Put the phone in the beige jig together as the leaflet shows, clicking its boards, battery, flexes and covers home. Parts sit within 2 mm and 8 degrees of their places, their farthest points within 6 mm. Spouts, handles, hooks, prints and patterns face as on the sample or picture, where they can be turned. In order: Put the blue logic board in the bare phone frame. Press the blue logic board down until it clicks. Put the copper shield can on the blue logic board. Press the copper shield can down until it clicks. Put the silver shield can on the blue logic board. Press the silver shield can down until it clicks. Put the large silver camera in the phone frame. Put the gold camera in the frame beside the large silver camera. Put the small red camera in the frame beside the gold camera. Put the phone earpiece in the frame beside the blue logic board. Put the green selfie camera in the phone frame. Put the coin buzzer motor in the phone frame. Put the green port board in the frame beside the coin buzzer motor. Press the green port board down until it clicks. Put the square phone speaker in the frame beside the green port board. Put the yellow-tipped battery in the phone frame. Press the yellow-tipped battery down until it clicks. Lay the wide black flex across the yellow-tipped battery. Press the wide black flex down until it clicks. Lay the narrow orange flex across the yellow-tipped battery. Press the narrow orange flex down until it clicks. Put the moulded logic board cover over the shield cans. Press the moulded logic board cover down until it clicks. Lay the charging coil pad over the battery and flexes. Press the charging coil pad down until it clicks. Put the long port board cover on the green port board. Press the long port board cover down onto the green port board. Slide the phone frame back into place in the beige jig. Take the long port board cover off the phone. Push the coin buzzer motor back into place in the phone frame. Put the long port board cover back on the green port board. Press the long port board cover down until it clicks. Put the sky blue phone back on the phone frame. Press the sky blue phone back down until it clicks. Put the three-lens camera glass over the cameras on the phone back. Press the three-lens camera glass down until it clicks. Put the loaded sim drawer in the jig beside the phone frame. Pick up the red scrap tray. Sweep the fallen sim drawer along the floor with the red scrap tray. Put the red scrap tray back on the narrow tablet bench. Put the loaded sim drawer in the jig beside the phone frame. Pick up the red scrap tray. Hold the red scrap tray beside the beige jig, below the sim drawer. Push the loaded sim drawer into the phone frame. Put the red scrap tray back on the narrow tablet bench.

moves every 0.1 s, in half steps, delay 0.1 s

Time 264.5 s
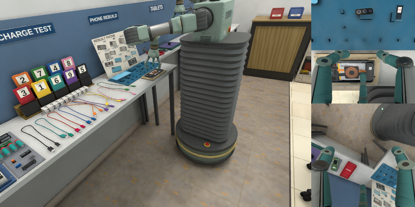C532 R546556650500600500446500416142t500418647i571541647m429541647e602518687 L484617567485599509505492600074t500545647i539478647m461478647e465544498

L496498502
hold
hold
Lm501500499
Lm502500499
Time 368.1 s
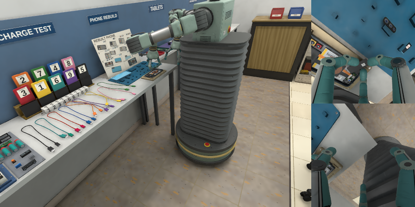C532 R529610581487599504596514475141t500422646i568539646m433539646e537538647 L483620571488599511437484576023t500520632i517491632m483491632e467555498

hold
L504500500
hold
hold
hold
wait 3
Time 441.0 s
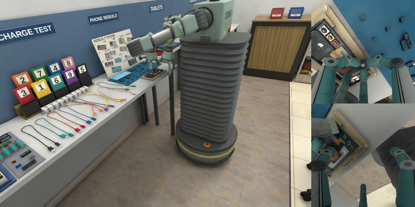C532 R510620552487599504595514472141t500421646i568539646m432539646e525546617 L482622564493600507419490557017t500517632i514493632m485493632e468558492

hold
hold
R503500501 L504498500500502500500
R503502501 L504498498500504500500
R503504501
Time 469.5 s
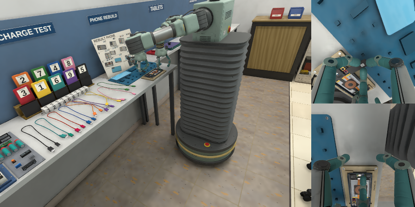C532 R503618573505599509546505412074t500455646i539522646m461523647e530549631 L462617554493600507421490560016t500516632i514493632m486493632e470551480

R505498504
hold
hold
hold
R504496500
Rm502499500
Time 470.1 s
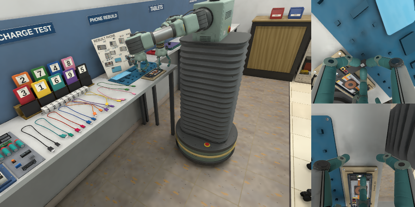C532 R503618574505599509546505412075t500455646i539522646m460523647e530549632 L462617554493600507421490560016t500516632i514493632m486493632e470551480

Rm502498500
R504496500
R506496499m503498499
R508496498
hold
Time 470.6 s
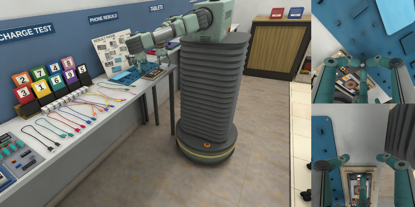C532 R504618573505599509546505412075t500455646i539522646m459523647e530549631 L462617554493600507421490560016t500516632i514493632m486493632e470551480

R506496499m504499500
hold
Rm504498500
R504498503m504498500
hold
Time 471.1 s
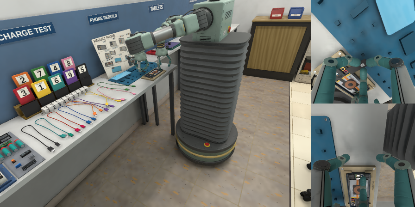C532 R504617573505599509546505412075t500455646i539522646m460523647e530549631 L462617554493600507421490560016t500516632i514493632m486493632e470551480

Rm505498499
Rm505497499
hold
Rm506497499
R504500500
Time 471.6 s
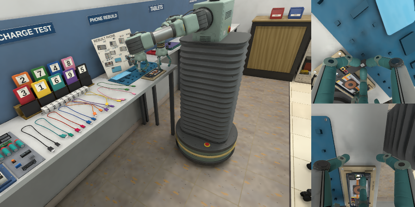C532 R504617573505599509546505412075t500455646i539522646m460523647e530549632 L462617554493600507421490560016t500516632i514493632m486493632e470551480

hold
hold
R503500501m506497500
R502500499
R501498497
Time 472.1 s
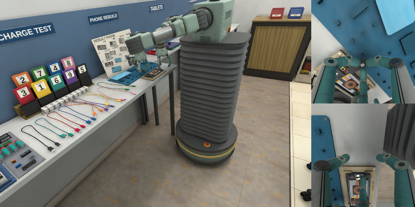C532 R504618573505599509546505412074t500455646i539522646m460523646e530549631 L462617554493600507421490560016t500516632i514493632m486493632e470551480

Rm506497499
R500496500
hold
R499496503
R497498504m503498500
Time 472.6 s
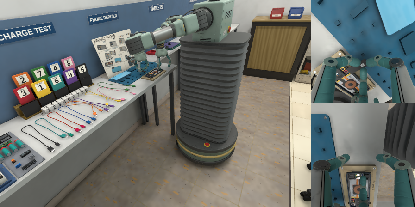C532 R504618572505599509546505412073t500455646i539522646m463522646e530549631 L462617554493600507421490560016t500516632i514493632m486493632e470551480

R498498505
hold
R503498505
Rm502498499
R505498504
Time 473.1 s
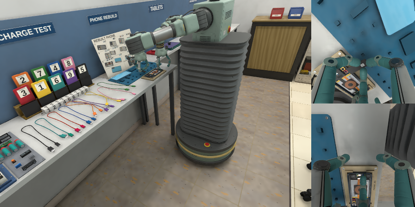C532 R503618573505599509546505412073t500455646i539522646m462522647e530549631 L462617554493600507421490560016t500516632i514493632m486493632e470551480

R506498506
hold
hold
hold
hold
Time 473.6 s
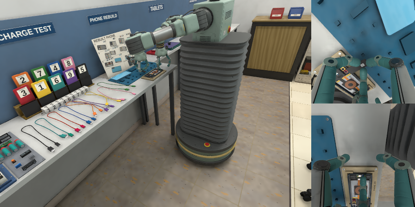C532 R503618574505599509546505412075t500455646i539522646m460523646e530549632 L462617554493600507421490560016t500516632i514493632m486493632e470551480

hold
R504496500
R506496499m505496500
R508496498
R508498498m506496500
hold
R506498499
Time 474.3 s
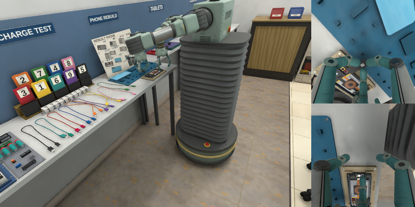C532 R504618573505599509546505412075t500455646i539522646m460522647e530549631 L462617554493600507421490560016t500516632i514493632m486493632e470551480

Rm507498499
hold
R505500502
Rm507498499
hold
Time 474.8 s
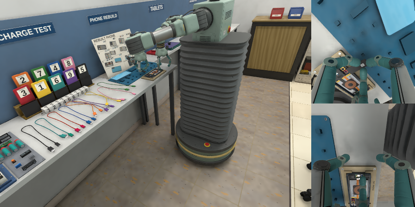C532 R504618573505599509546505412074t500455646i539522646m460522647e530549631 L462617554493600507421490560016t500516632i514493632m486493632e470551480

hold
R504498500
Rm507497498
R502498499
hold
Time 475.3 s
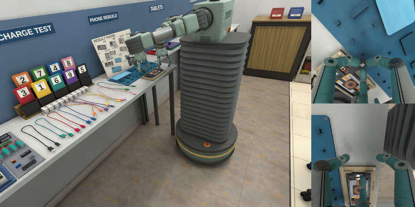C532 R504618573505599509546505412074t500455646i539522646m461523647e530549631 L462617554493600507421490560016t500516632i514493632m486493632e470551480

R502496499m507497499
hold
R504496498
R504496498m506498500
R502494499m505498500
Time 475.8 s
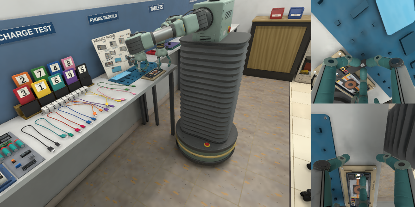C532 R504618573505599509546505412073t500455646i539522646m462522646e530549631 L462617554493600507421490560016t500516632i514493632m486493632e470551480

hold
R503494501
Rm503499500
hold
Rm501500500
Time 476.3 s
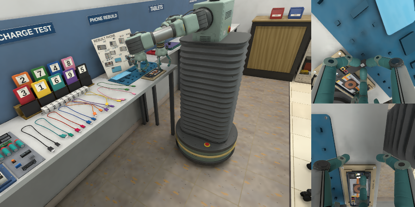C532 R504617572505599509546505412072t500455646i539522646m464521646e530548630 L462617554493600507421490560016t500516632i514493632m486493632e470551480

Rm500499500
Rm499500500
hold
Rm498500500
Rm498501500
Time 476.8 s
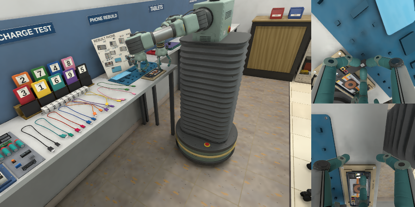C532 R504617572505599509546505412072t500455646i539522646m464522647e530548631 L462617554493600507421490560016t500516632i514493632m486493632e470551480

Rm498501500
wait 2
R504498500
R505500502
hold
R506500503
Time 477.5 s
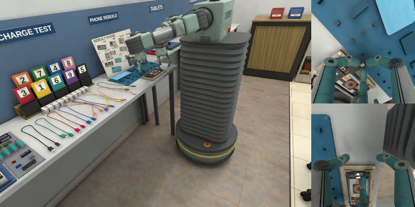C532 R504617572505599509546505412073t500455646i539522646m462522646e530549630 L462617554493600507421490560016t500516632i514493632m486493632e470551480

hold
R504500503
R504500503
hold
hold
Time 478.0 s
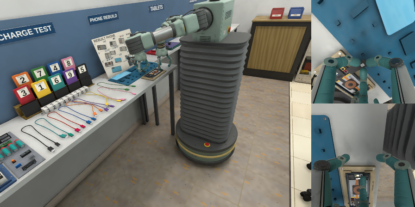C532 R504618573505599509546505412073t500455646i539522646m462522646e530549631 L462617554493600507421490560016t500516632i514493632m486493632e470551480

hold
Rt500496500i503502500m496502500
hold
Rt500497500i503502500m495502500
Rm496502500
Rm497502501
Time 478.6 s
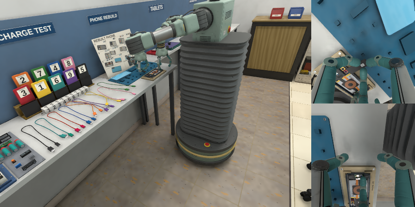C532 R505618573505599509546505412080t500452646i541524646m458524646e530549631 L462617554493600507421490560016t500516632i514493632m486493632e470551480

Rm500500501
hold
hold
R503496501
Rm500500499
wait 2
R501498502
R499496503
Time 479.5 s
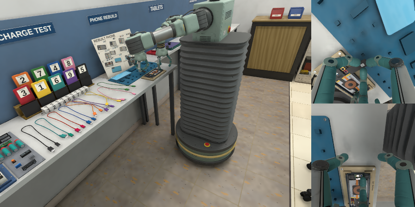C532 R505618573505599509546505412081t500451647i542524646m458524646e530549631 L462617554493600507421490560016t500516632i514493632m486493632e470551480

R497496504
R496498505
hold
R500498504
hold
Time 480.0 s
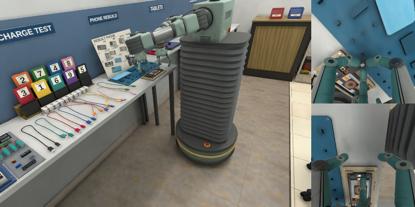C532 R503618574505599509546505412081t500451647i542524646m458524646e530549631 L462617554493600507421490560016t500516632i514493632m486493632e470551480

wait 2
Rt500504500i497498500m503498500
R502500499t500513498i484491497m516491497
Rt500503500i498499500m503499500
Rm499501501
hold
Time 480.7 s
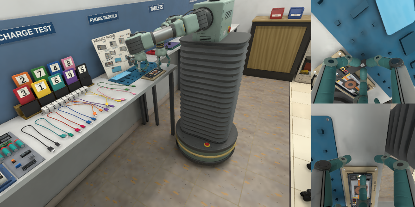C532 R503618574505599509546505412062t500460646i533519645m467519645e530549631 L462617554493600507421490560016t500516632i514493632m486493632e470551480

hold
hold
Rm498501500
hold
Rm498501500
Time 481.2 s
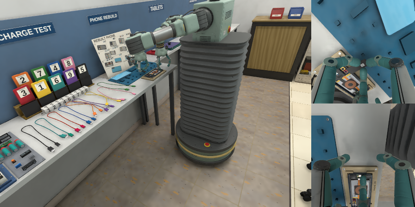C532 R503618574505599509546505412073t500455646i539523646m462522646e530549631 L462617554493600507421490560016t500516632i514493632m486493632e470551480

Rm498501501
Rm498501501
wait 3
R504498500
R504496500
R506496499
R506496499
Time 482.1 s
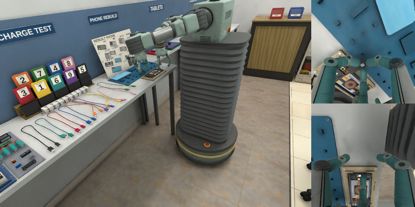C532 R503618574505599509546505412074t500455646i539523646m461522647e530549632 L462617554493600507421490560016t500516632i514493632m486493632e470551480

R508496498m499501500
R508498498m500501500
R508498498m501500499
R507498496
hold
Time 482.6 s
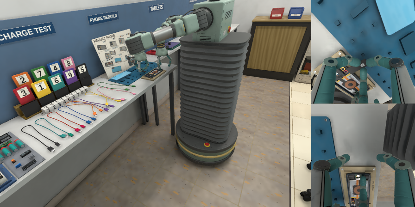C532 R504617573505599509546505412075t500455647i539523646m460523647e530549631 L462617554493600507421490560016t500516632i514493632m486493632e470551480

hold
R504498500
hold
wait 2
R501492502
R501488502
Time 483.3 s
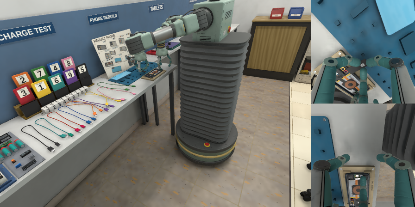C532 R505617573505599509546505412074t500455647i539523646m461523646e530549631 L462617554493600507421490560016t500516632i514493632m486493632e470551480

R501484502
R502484499
R502488492495498498500
R502492483489494497500
R500494475484492495500
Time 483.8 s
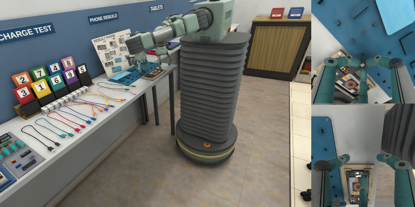C532 R505615572506600507547504412074t500455647i539523646m461523646e530547631 L462617554493600507421490560016t500516632i514493632m486493632e470551480

R499494469481490494500
R499492462478488494500
R499492457476488493500
R500494459476488493500
R499494462477488495500
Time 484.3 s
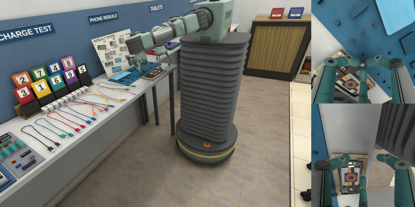C532 R504614564510599493554489416074t500455647i539523646m461523646e530551631 L462617554493600507421490560016t500516632i514493632m486493632e470551480

R499494469479490495500
R500496475485492497500
R501504486492496498500
R503510494
R504510498
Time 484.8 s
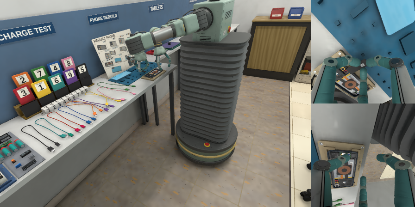C532 R504614557516597480559475423074t500455647i539523646m461523646e531556629 L462617554493600507421490560016t500516632i514493632m486493632e470551480

R503504501
hold
hold
R503500501
hold
R501502502
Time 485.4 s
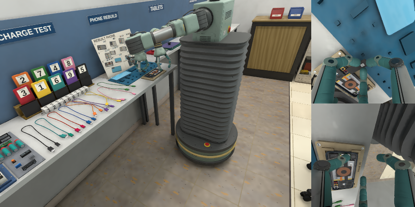C532 R504615557516597480559475423074t500455647i539523646m461523646e531557629 L462617554493600507421490560016t500516632i514493632m486493632e470551480

R503502501
hold
hold
R504498498
R505498497
hold
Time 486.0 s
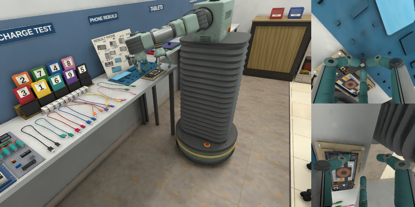C532 R504616557516597480559475423074t500455647i539523646m461523646e531557629 L462617554493600507421490560016t500516632i514493632m486493632e470551480

R505496497
hold
hold
hold
hold
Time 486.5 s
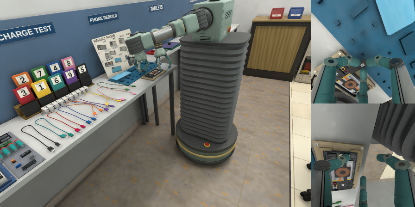C532 R504616556516597480559475423074t500455647i539523646m461523646e531557628 L462617554493600507421490560016t500516632i514493632m486493632e470551480

R504498498
hold
hold
hold
hold
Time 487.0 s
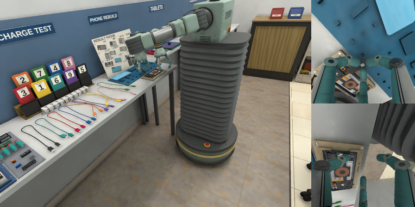C532 R504616556516597480559475423075t500455647i539523646m461523646e531557628 L462617554493600507421490560016t500516632i514493632m486493632e470551480

R504498500
hold
R504498498
hold
hold
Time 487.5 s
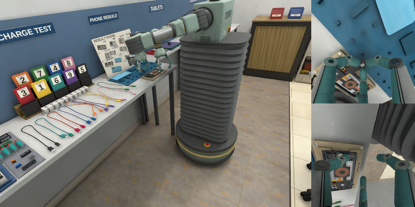C532 R504616556515597480559475423075t500455647i539523646m461523646e531557628 L462617554493600507421490560016t500516632i514493632m486493632e470551480

R504498500
hold
hold
Rt500502500
hold
